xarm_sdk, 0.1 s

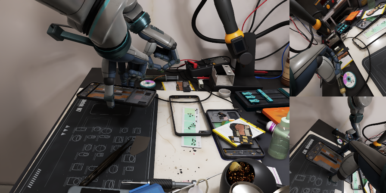R 565 13 75, -3 5 -100, 58 81 2, 72, tips 16 2 122, 23 90 123, 7 90 123, -8 29 65, -17 30 57. L 716 162 46, 1 0 -100, -96 28 -1, 0, tips 18 -38 104, 20 -56 104, 7 -32 70, -8 -28 65, -16 -31 56. Camera 479 -483 330, 24 85 -47, 96 -28 -1
right.set_servo_cartesian([565.0, 13.5, 74.8, 178.6, -2.8, 144.7])
right.set_gripper_position(660)
right.move_thumb(15.7, 2.4, 122.3)
right.move_index(23.4, 89.7, 122.8)
right.move_middle(7.1, 89.8, 123.2)
right.move_ring(-7.7, 28.5, 64.6)
right.move_little(-17.1, 30.4, 56.7)
left.set_servo_cartesian([715.6, 162.5, 46.3, -179.4, -0.1, -106.1])
left.set_gripper_position(0)
left.move_thumb(17.9, -37.9, 103.8)
left.move_index(19.6, -55.9, 103.6)
left.move_middle(6.7, -32.1, 70.3)
left.move_ring(-8.0, -28.2, 65.0)
left.move_little(-16.4, -31.2, 56.4)

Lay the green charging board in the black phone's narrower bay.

right.set_servo_cartesian([564.6, 13.7, 75.3, 178.6, -2.8, 144.6])
right.set_gripper_position(523)
right.move_thumb(16.0, 14.6, 122.2)
right.move_index(23.4, 83.4, 123.4)
right.move_middle(7.2, 84.8, 123.1)
right.move_ring(-7.9, 28.6, 63.2)
right.move_little(-16.2, 30.5, 58.1)
left.set_servo_cartesian([674.7, 165.4, 71.8, -179.6, -0.1, -109.8])
left.move_thumb(18.4, -42.3, 101.1)
left.move_index(20.5, -50.5, 100.5)
left.move_middle(6.6, -32.1, 70.7)
left.move_ring(-8.3, -28.3, 64.0)
left.move_little(-15.8, -31.4, 57.3)
